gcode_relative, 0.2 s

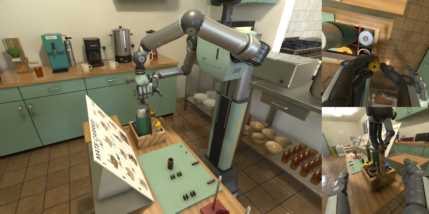R 448 -199 188, 50 87 -3, 87 -50 -1, 126, tips 0 -75 145, 23 74 147, 0 74 147, -23 74 147. L 546 -93 235, 0 -1 -100, 8 -100 1, 23, tips 0 19 145, 23 -9 144, 0 -22 147, -23 -10 144. Base. Camera 851 810 682, -38 -79 -48, -90 43 0

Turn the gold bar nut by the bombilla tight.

T2 G91 G1 X-1.0 Y0.0 Z0.0 A0.2 B-0.4 C-23.2 S7.8
